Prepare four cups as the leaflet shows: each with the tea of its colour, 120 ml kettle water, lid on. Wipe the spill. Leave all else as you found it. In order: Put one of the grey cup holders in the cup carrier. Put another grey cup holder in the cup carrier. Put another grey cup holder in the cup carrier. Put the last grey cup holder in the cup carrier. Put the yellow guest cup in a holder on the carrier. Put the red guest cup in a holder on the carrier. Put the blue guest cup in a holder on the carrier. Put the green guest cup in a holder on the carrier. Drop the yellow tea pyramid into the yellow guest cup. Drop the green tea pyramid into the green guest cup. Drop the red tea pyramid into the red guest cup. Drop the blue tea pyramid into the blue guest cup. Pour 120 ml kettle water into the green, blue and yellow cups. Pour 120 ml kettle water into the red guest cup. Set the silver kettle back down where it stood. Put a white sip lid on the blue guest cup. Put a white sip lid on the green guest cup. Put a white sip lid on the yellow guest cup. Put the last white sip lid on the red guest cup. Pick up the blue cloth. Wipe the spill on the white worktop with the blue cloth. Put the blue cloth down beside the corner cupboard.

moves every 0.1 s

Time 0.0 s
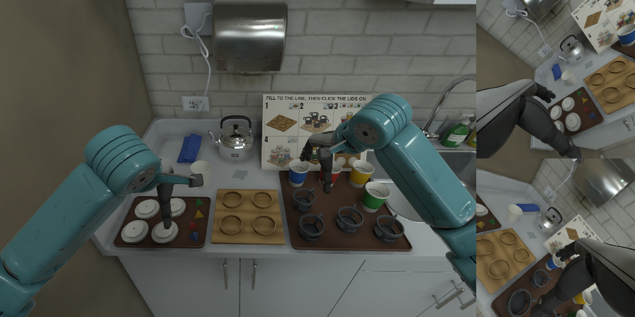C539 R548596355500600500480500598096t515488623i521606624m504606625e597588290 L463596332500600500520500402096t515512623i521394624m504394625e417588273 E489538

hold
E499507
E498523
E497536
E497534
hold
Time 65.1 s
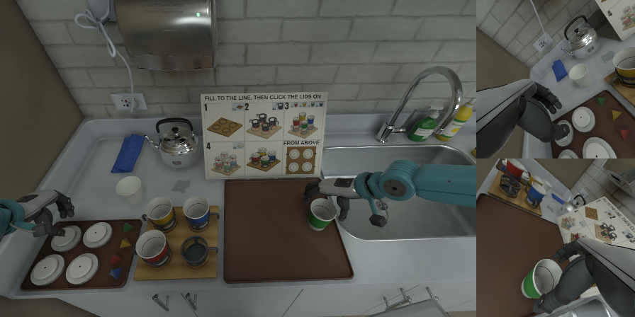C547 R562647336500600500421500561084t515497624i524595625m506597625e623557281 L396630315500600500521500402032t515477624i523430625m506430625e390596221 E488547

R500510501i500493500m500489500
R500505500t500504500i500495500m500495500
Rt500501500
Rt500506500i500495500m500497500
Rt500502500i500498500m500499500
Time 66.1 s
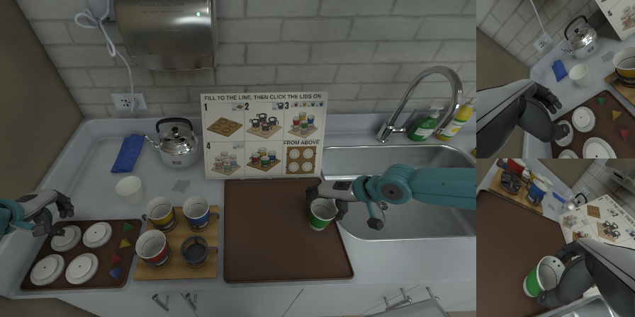C547 R562649336500600500421500561063t515508624i524586625m506586625e622558282 L396629315500600500521500402032t515477624i523430625m506430625e390596221 E488547

R493489498t501502500i500498500m500499500
R483481495
R467478491t500501500
R455480487i500499500
R446484485m501500500
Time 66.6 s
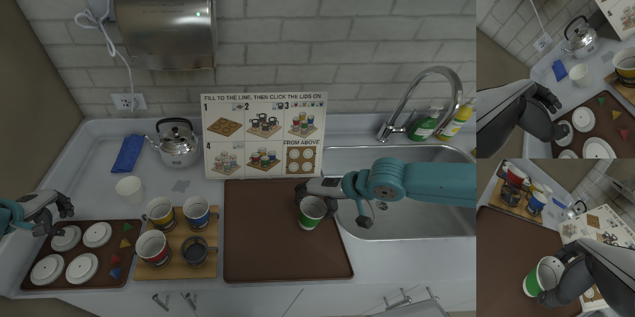C547 R552642333500600500421500561064t515507624i524585625m506585625e621558283 L396629315500600500521500402032t515477624i523430625m506430625e390596221 E488547

R443487484
R441489483t500501500
R441490483
R441490483m499500500e465522525
R441490484e459520526
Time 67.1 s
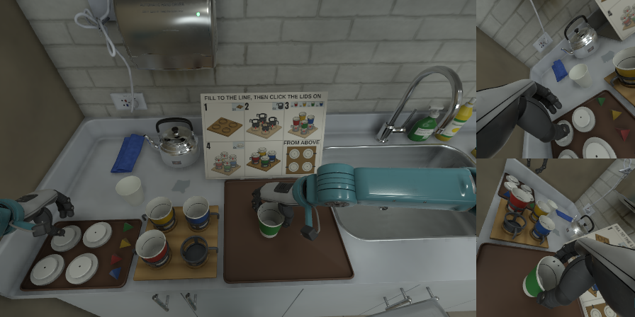C547 R519635324500600500421500561064t515507624i524585625m507586625e608570294 L396629315500600500521500402032t515477624i523430625m506430625e390596221 E488547

R441490483
R441491483
R442491483
R444492484
R447493485e447511512
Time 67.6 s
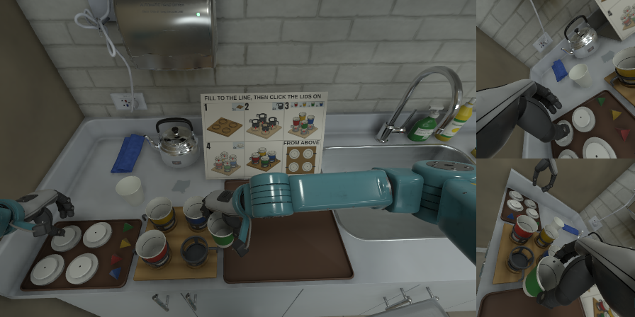C547 R492631316500600500421500561064t515507624i524585625m506586625e581580304 L396629315500600500521500402032t515477624i523430625m506430625e390596221 E488547

R452496486e451507508
R463502489
R475506492
R488505496
hold
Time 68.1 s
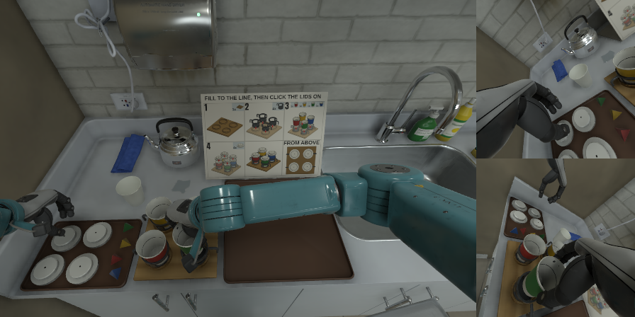C547 R472631310500600500421500561064t515507624i524585625m506586625e564584305 L396630315500600500521500402032t515477624i523430625m506430625e390596221 E488547

hold
R500502500
R500508501
R500516502
R501522501
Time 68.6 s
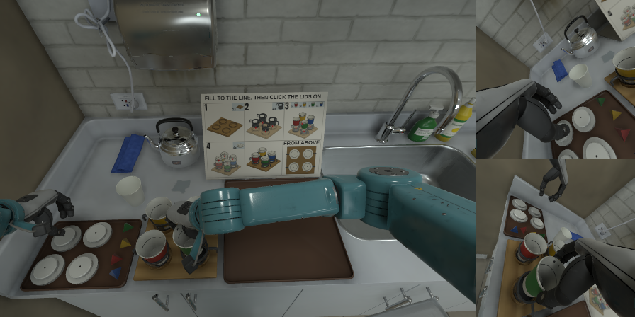C547 R472634310500600500421500561064t515507624i524585625m506586625e564585304 L396630315500600500521500402032t515477624i523430625m506430625e390596221 E488547

R501524501
R500521500
R500517500
R500513500
R500509500t500501500
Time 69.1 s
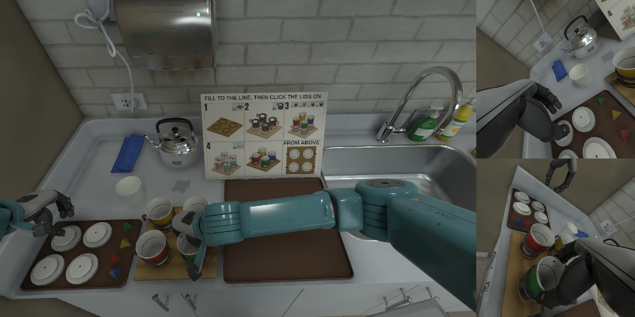C547 R472645311500600500421500561064t515507624i524585625m506586625e564589301 L396630315500600500521500402032t515477624i523430625m506430625e390596221 E488547

R500505500i500499500
R500503500t500499500i500501500m500501500
Rt500498500i500502500m500502500
Rt500498500i500503500m500503500
Rt500497500i500503500m500503500
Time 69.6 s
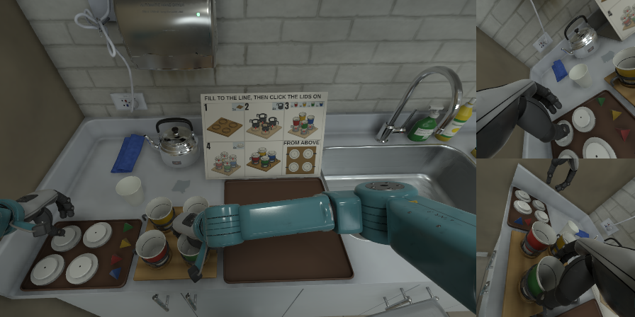C547 R472646311500600500421500561067t515505624i524587625m506587625e564590301 L396630315500600500521500402032t515477624i523430625m506430625e390596221 E488547

Rt500494500i500507500m500507500
Rt500491500i500510500m500510500
hold
hold
R503487501500501500500e503493506 L510508502500499500500
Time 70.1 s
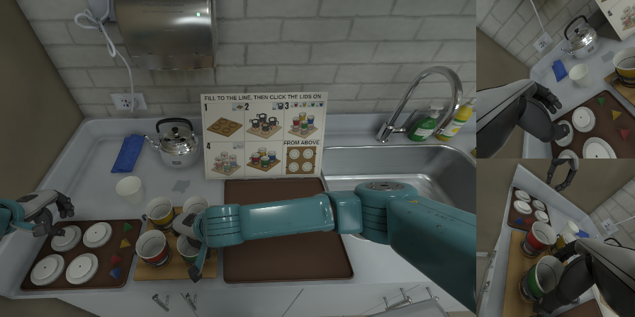C547 R472646311500600500421500561087t515496624i524598625m506598625e564590301 L396630315500600500521500402032t515477624i523430625m506430625e390596221 E488547

R509475503501502501500e510488509 L521517504500498500500
R526472510502505502500 L531526505500496500500
R544477517503509503500 L536531506500495500500
R555481521504512504500 L537534506500496500500
R558483521504512505500 L532533506500496500500
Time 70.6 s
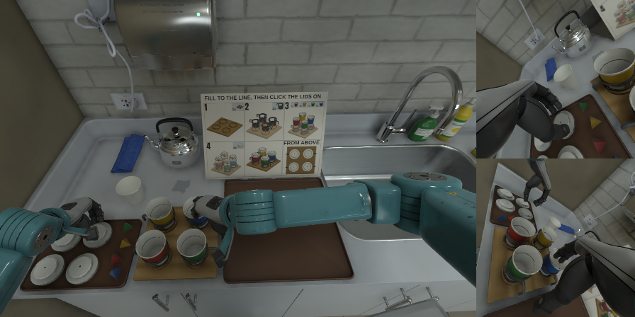C547 R488634317496600505429494570088t515495624i524598625m506598625e581584301 L411643318500600500527500404032t515477624i523430625m506430625e402604224 E488547

R558484521505512505500e556483484 L522530504
R558484521505513504500e553479482 L513525502
R557484521505513503500e549477479 L505515500
R557484521505512503500e545475476
R556484521506512503500e542473475 L500501500
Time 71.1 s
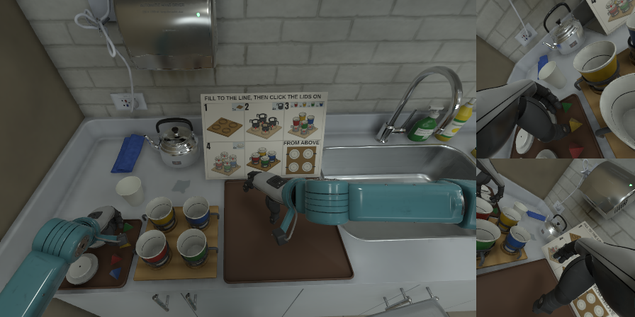C547 R515626327490599514445483582088t515495624i524598625m506598625e608573291 L418653319500600500529500404032t515477624i523430625m506430625e409608225 E488547

R552486519505511503500 L500500500
R541489516504509502500
R529492511503506501500
R515496506502504501500
hold
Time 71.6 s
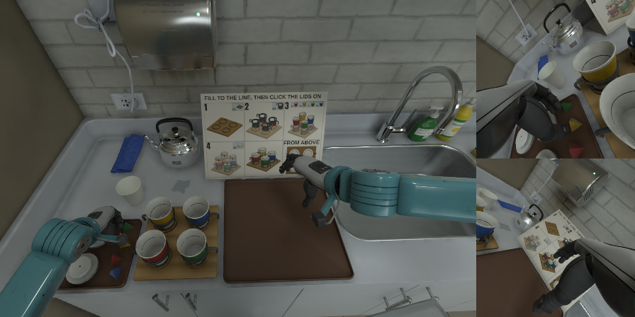C547 R537620336489597523460474588088t515495624i524598625m506598625e621563282 L418653319500600500529500404032t515477624i523430625m506430625e409608225 E488547

hold
R500500500
hold
L500504500
L501511500500501500500
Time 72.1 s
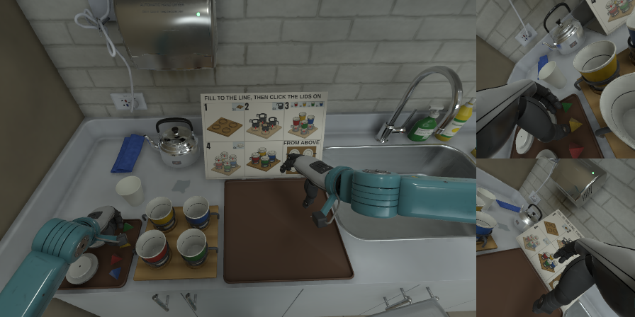C547 R537620336489597524461474588088t515495624i524598625m506598625e621564281 L417654319500600500529500404032t515477624i523430625m506430625e409608225 E488547

L502517500500502500500
L501520500
L500520500t500496500i500504500m500504500
L500519500
L500514500t500496500i500504500m500504500
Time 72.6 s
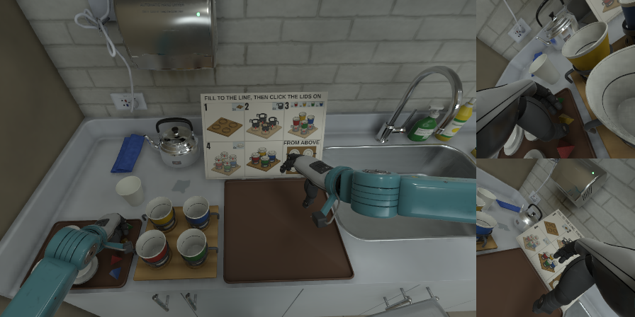C547 R537620336489597524461474588088t515495624i524598625m506598625e621564281 L418663319500600500528500404027t515474624i523432625m506433625e411609224 E488547

L500507499t500496500i500504500m500504500
Li500504500m500504500
Lt500497500i500504500m500504500
L500500500t500497500i500504500m500504500
Lt500496500i500504500m500504500
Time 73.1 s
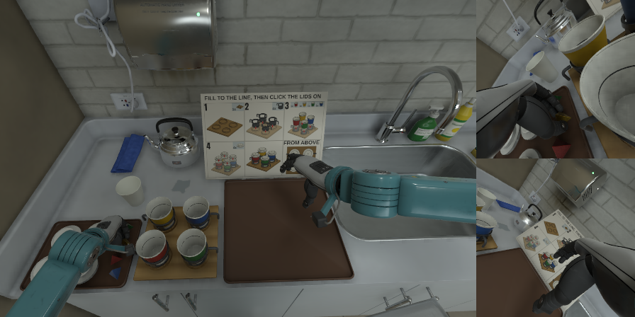C547 R537620336489597524461474588088t515495624i524598625m506598625e621564281 L418665319500600500528500404017t516470624i524438625m506438625e411609224 E488547

Li500505500m500504500
Lt499496500i500505500m500504500
Lt500501500i500505500m500504500
Li500506500m500505500
Lt500501500i500506500m500505500
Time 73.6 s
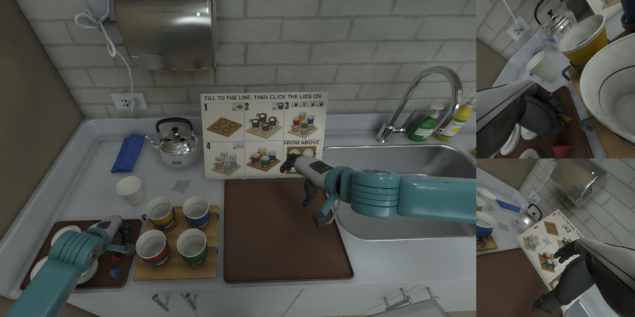C547 R537620336489597524461474588088t515495624i524598625m506598625e621564281 L418665319500600500528500404010t515468625i524443626m506443625e411609224 E488547

L500498500i500506500m500505500
L501486500t500495499i499503499m500501499
L502472501t501491498i499503498m500501498e491495502
L505458504t501490497i499503498m500502498
L511451507t501491498i499505498m500504498
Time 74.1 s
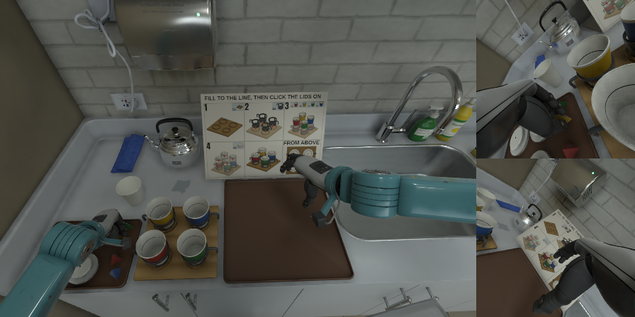C547 R537620336489597524461474588088t515495624i524598625m506598625e621564282 L419655320500600500528500404006t515467624i524446626m507446625e409608225 E488547

L522452513
L533458520500499500500i498506498
L544471525
L548484527500499500500
L541494523
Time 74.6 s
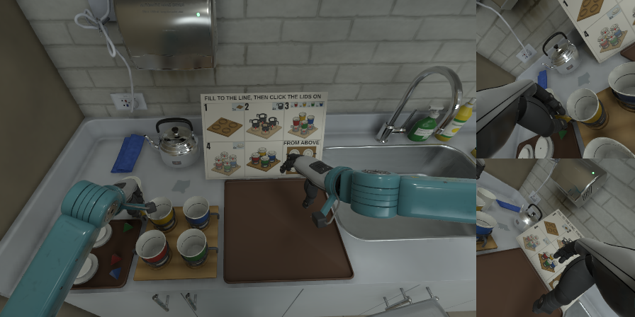C547 R537620336489597524461474588088t515495624i524598625m506598625e621564281 L437636330500600500529500404005t515467624i524447626m507447625e418608241 E488547

L529498517500499500500
L515500509
hold
hold
L500500500
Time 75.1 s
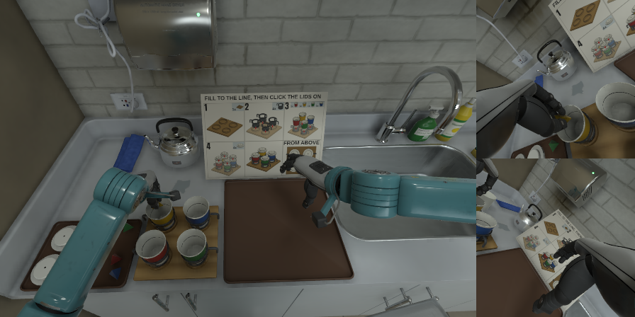C547 R537620336489597524461474588088t515495624i524598625m506598625e621564281 L445636335500600500530500404005t515467624i524447626m507447624e424608247 E488547

hold
L500504500
L500512499
L500517499t500496499i499502499m500501500
L500518499t500501500i500499500m500499500
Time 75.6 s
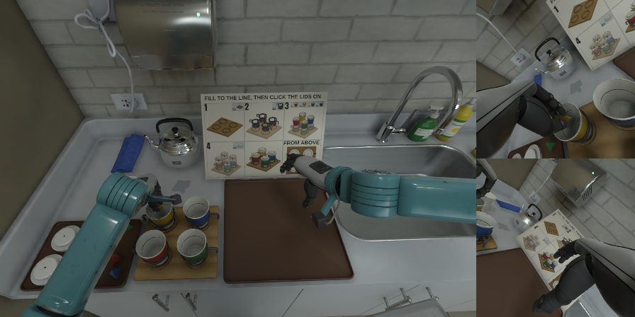C547 R537620336489597524461474588088t515495624i524598625m506598625e621564281 L445639335500600500530500404005t515467624i524447626m507447624e425609245 E488547

L500514500
Lt500502500i500499500m500498500
Lt500502500i500498500m500497500
Lt500503500i500497500m500497500
Lt500506500i500488500m500490500
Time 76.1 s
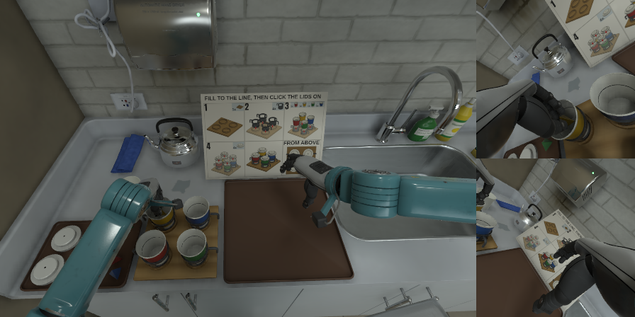C547 R537620336489597524461474588088t515495624i524598625m506598625e621564281 L445644335500600500530500404011t515470624i524444626m507444625e425609244 E488547

Lt500503500i500491500
Lt501500500m500493501
L497495499500499500500t500498500
L492487499500498500500
L479484499500495500500
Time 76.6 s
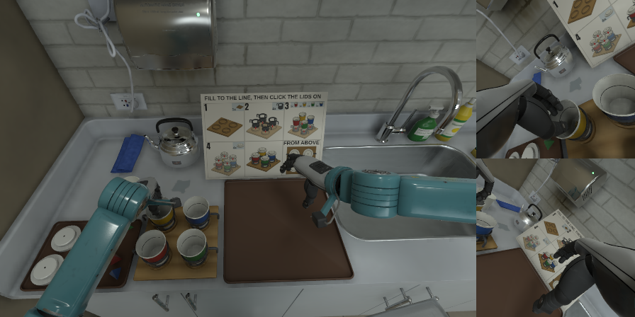C547 R537620336489597524461474588088t515495624i524598625m506598625e621564281 L444642334500600500530500405022t515472624i524435626m507435625e424609244 E488547

L462489498500492500500
L452499496500489500500t500505500i500495500m500495500e479496493
L450508496500488500500
L455517497500490500500
L466526498500493500500t500502500
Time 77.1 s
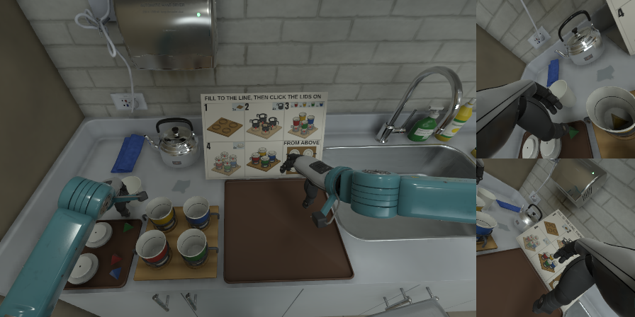C547 R537620336489597524461474588088t515495624i524598625m506598625e621564282 L423641333501600500546500411029t515475625i524431626m507431625e416608241 E488547

L478530498500495501500
L489528499500497501500
L496519500
L500509500
hold
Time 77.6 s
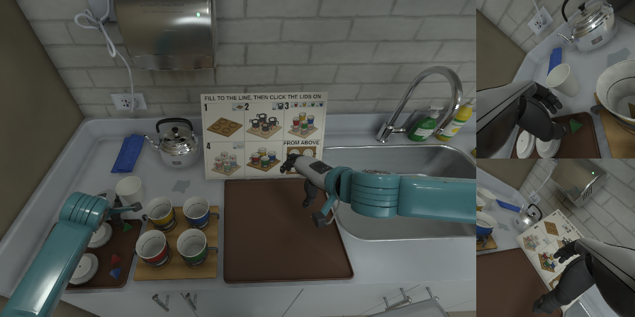C547 R537620336489597524461474588088t515495624i524598625m506598625e621564281 L415653332500600500551500414031t515476624i524430626m507430625e416608239 E488547

hold
hold
L501507500500498500500
L501514499500497500500
L501519499500498500500
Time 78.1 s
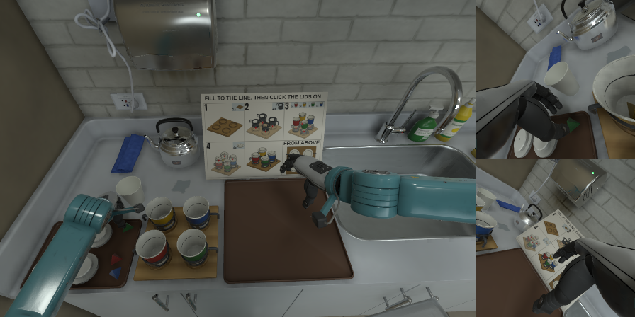C547 R537620336489597524461474588088t515495624i524598625m506598625e621564282 L415655332500600500553500415031t515476624i524430626m507430625e417609239 E488547

L500521499500499500500t500496500i500504500m500503500
L500520500500499500500t500494500i500507500m500505500
L500517500m500505500
L500510500t500495500i500507500m500506500
L500506499t500496500i500506500m500506500
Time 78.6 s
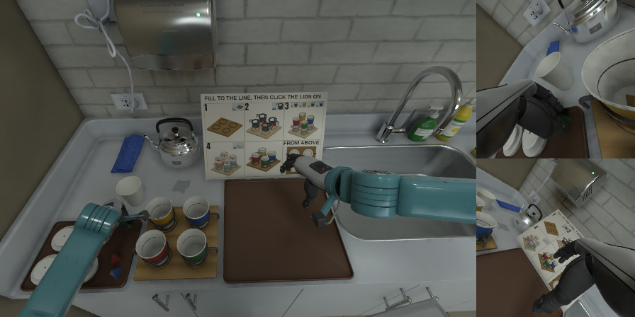C547 R537620336489597524461474588088t515495624i524598625m506598625e621564282 L415664333500600501554501416020t515471625i524437626m507435626e419609239 E488547

Lt500496500i500506500m500506500
Lt500495500i500507500m500506500
Lt500495500i500507499m500506500
Lt500495500i500508499m500506500
Lt500500499m500506499
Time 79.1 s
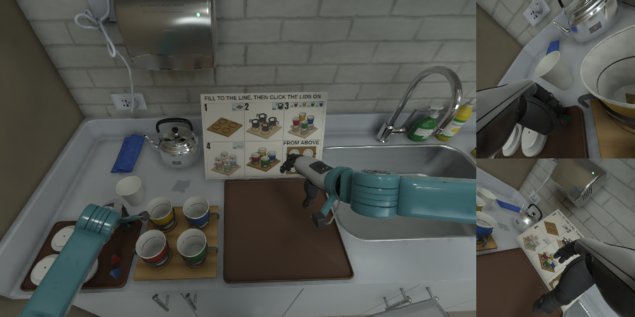C547 R537620336489597524461474588088t515495624i524598625m506598625e621564282 L415665333500600501554501416006t515465625i524445626m507444626e419610239 E488547

Lt500496499i499503499m500502499
Lt500492497i498503498m499503497
Lt501490497i498504498m499503497
hold
L501496498
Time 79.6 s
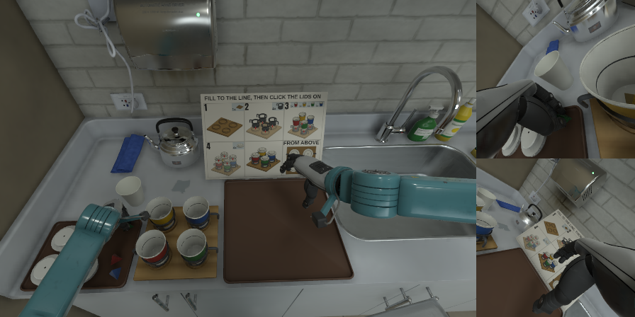C547 R537620336489597524461474588088t515495624i524598625m506598625e621564282 L415665333500600501554500416004t515464624i524446626m506445625e419610239 E488547

L501484498t501492498
L503470498500501500500t501494498m500502499
L508459497500502500500t501495499i499504498m500501500
L517456494500503500500i499505498e494498500
L526458490500505500500t501494498
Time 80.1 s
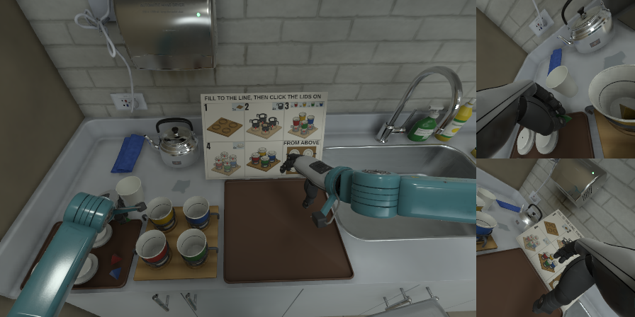C547 R537620336489597524461474588088t515495624i524598625m506598625e621564282 L419649331500600501552500415003t515464624i524446625m506446624e417609238 E488547

L535464486499507500500t501493498
L544473482499509500500m500502500
L550482480499510500500i498505498
L554488479499510500500m500502499
L555491479500511500500i498506498
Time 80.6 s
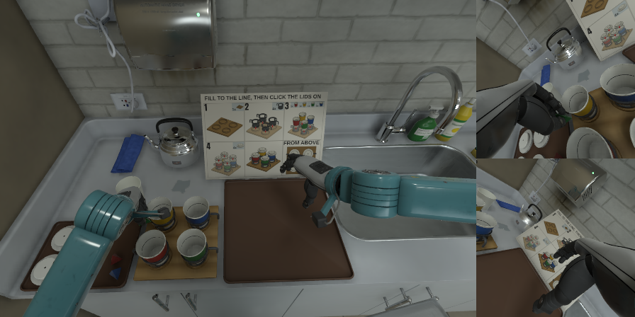C547 R537620336489597524461474588088t515495624i524598625m506598625e621564282 L442636322500600500538500408002t515463624i524446625m506446625e423611236 E488547

L554493479500511500500e515505497
L551495479500510499500i499505498e506501503
L547497481499509499500t501495499i499504499m500501500e506500504
L538502484499508500500e510501501
L528507489500506500500
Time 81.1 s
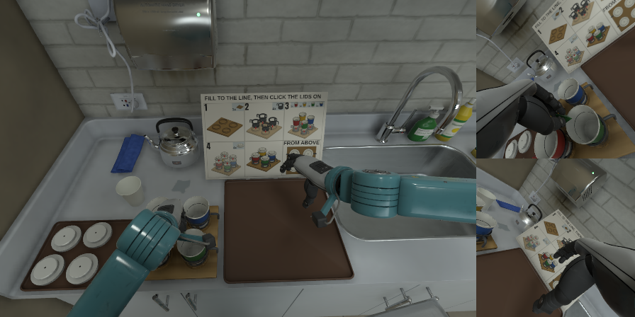C547 R537620336489597524461474588088t515495624i524598625m506598625e621564281 L467634311500600500522500402002t515463624i524446626m506446625e429613235 E488547

L517509493
L507505497500501499500
hold
hold
hold
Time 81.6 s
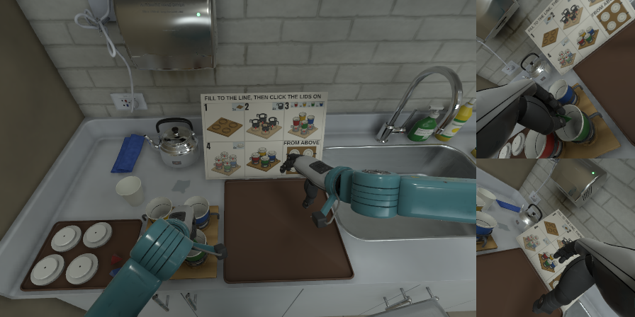C547 R537620336489597524461474588088t515495624i524598625m506598625e621564281 L472636310500600500519500402002t515463624i524446626m506446625e430613234 E488547

L499507501
L499515501t501497499i499503499
L499519501t500499500i500501500m500501500
L499517500t500501500i500499500m500499500
L500510500t500501500i500499500m500498500
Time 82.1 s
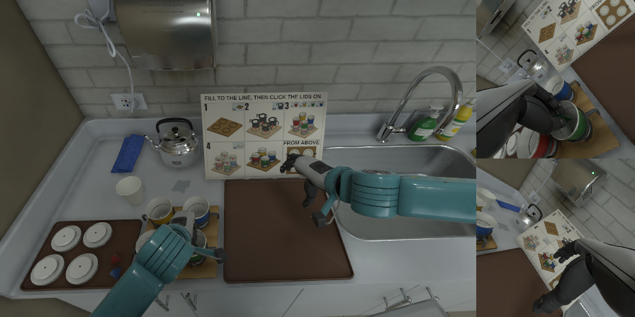C547 R537620336489597524461474588088t515495624i524598625m506598625e621564281 L471643310500600500519500402003t514464625i524446626m506446625e430614232 E488547

Lt500502500i500498500m500497500
Lt500503500i500497500m500497500
L500500500t500506500i500493500m500493500
Lt501506500i500491499m500492500
Lt501504500
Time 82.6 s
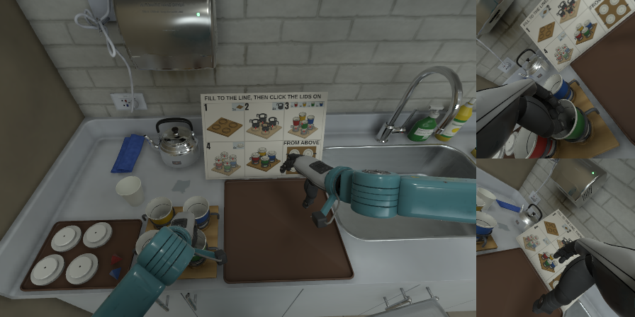C547 R537620336489597524461474588088t515495624i524598625m506598625e621564281 L471644310500600500519500402016t514469624i524439626m506439625e429614231 E488547

hold
L497495500500503500500
L493486500500507500500m500499500
L483481500500514500500
L471483500499524500500
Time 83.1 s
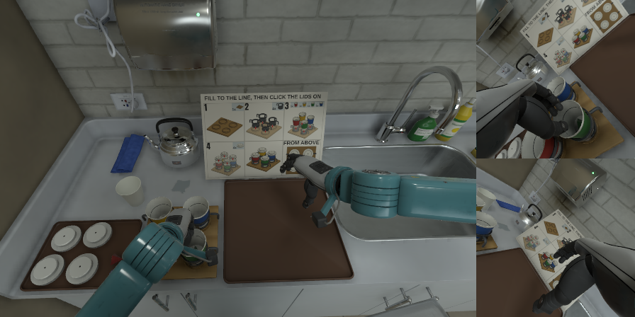C547 R537620336489597524461474588088t515495624i524598625m506598625e620564281 L468639310500600500509500400021t515471624i524435625m506435625e424613232 E488547

L463489499499532500500
L459494499500535500500
L458497499500536500500t500506500i500495500m500494500
L458498499500536500500
L458499499499536499500
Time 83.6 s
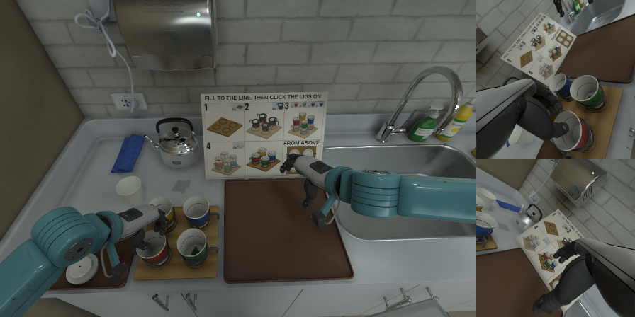C547 R537620336489597524461474588088t515495624i524598625m506598625e621564281 L448636309499600500449500414029t515475624i524431625m506431625e394597231 E488547

L458499499499536499500m500499500
L457499500500536499500
L457500500500536500500
L458504500500536500500
L460512500499535500500
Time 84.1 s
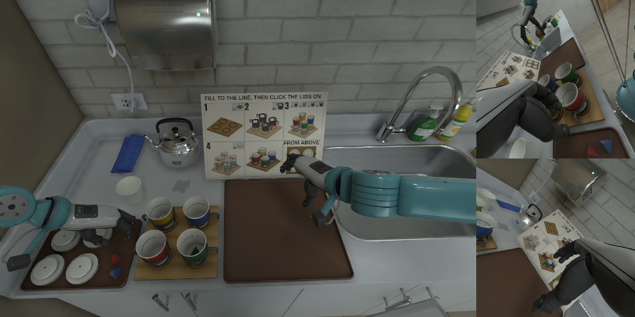C547 R537620336489597524461474588088t515495624i524598625m506598625e621564282 L425636309499600500407499463032t515477624i524430625m506430625e382583235 E488547

L468523500499530499500
L478532499500521499500
L487534499500512500500
L494531499500506501500
L498522500
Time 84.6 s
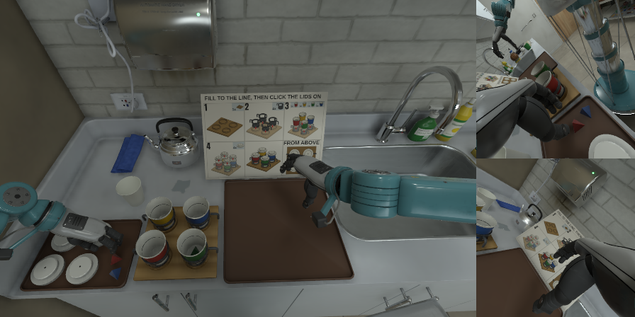C547 R537620336489597524461474588088t515495624i524598625m506598625e621564282 L415651308501600500400501496032t515477624i524430625m506430625e387586243 E488547

L500511500
hold
hold
hold
L500507500
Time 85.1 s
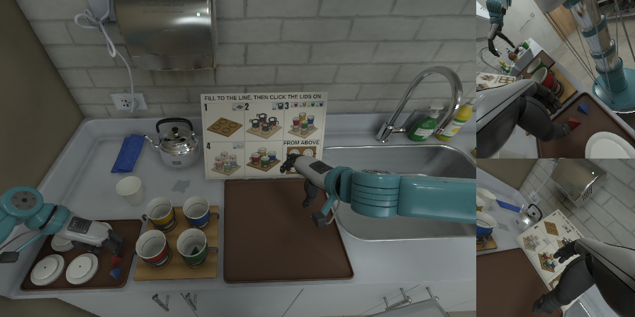C547 R537620336489597524461474588088t515495624i524598625m506598625e621564282 L415653308500600500400500496032t515477624i524430625m506430625e388587243 E488547

L500515499
L501519499500499500500
L501520499t500497500i500502500m500502500
L501520500t500494500i500504500m500505500
L500518500
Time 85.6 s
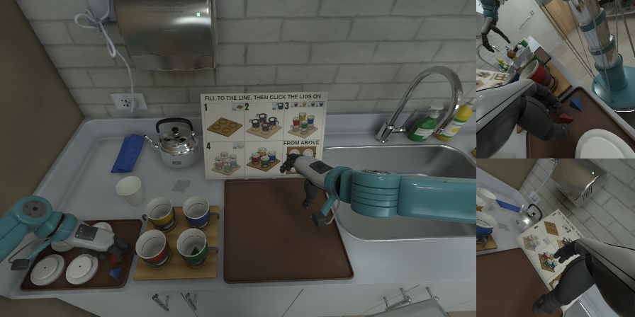C547 R537620336489597524461474588088t515495624i524598625m506598625e621564282 L415663308500600500400500495028t515475624i524432625m506432625e392590245 E488547

L500511500t500495500i500504500m500505500
Lt500496500i500504500m500505500
Lt500496500i500504500m500505500
Lt500496500i500504500m500505500
Lt500496500i500504500m500505500
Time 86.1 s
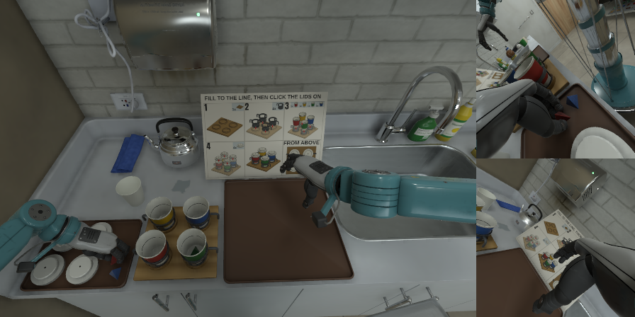C547 R537620336489597524461474588088t515495624i524598625m506598625e621564282 L415665308500600500400500495014t515468624i524438625m506440625e393591246 E488547

Lt500496500i500504500m500505500
Li500504500m500505500
Lt500501500i500505500m500506500
Li499505500m500506499
Lt500500499i499506500m500501499
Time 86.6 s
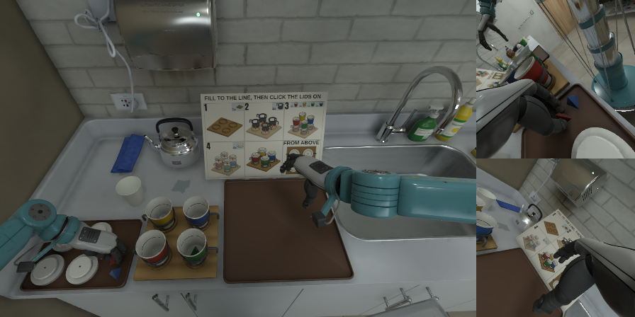C547 R537620336489597524461474588088t515495624i524598625m506598625e621564282 L415665308500600500400500495009t515468625i525442626m506444626e393591245 E488547

Li499506500m500500499
Lt500493499i499502499m500503499
L500498500t500489498i499503498m500506498
L500487500t501488497i499503497
L502473500t501491498i499504498
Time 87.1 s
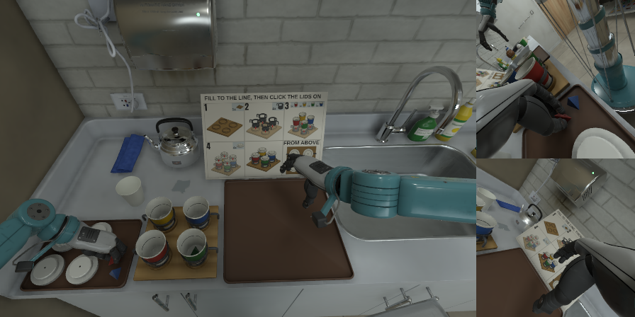C547 R537620336489597524461474588088t515495624i524598625m506598625e621564281 L415663308500600500400500495006t515466625i524444626m507446626e392590245 E488547

L506459501t500494498m500504498
L513451501
L525451501t500494498
L537458501500501500500t500493498m499504498
L548471502t500492498
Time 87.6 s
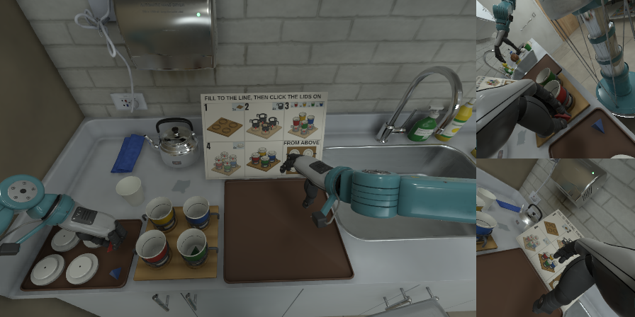C547 R537620336489597524461474588088t515495624i524598625m506598625e621564282 L425640308499600500400499495006t516466624i524445625m507447625e386585242 E488547

L553484503t500491498
L546494502
L533499501m500504498
L517500501
L506500500
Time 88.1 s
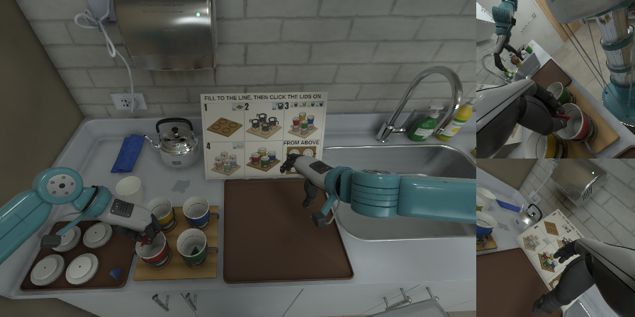C547 R537620336489597524461474588088t515495624i524598625m506598625e621564281 L445636309500600500400500496005t515465625i524445625m506447625e392589247 E488547

hold
hold
hold
L500508500
L500515500t500494498i499503499m500503498
